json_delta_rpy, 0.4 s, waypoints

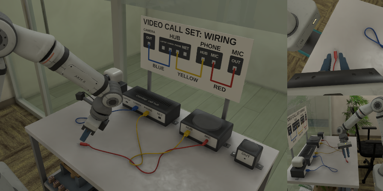R 404 -36 52, -25 43 -87, 86 51 1, 23. Base. Camera -12 -707 668, 64 58 -50, 68 -73 1

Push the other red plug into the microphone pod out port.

{"arm": {"position": {"x": -0.6, "y": 2.8, "z": -33.7}, "rotation": {"roll": -0.3, "pitch": 0.4, "yaw": 0.5}}, "base": {"forward": -0.1, "left": 0.0, "turn_left": 0.0}}
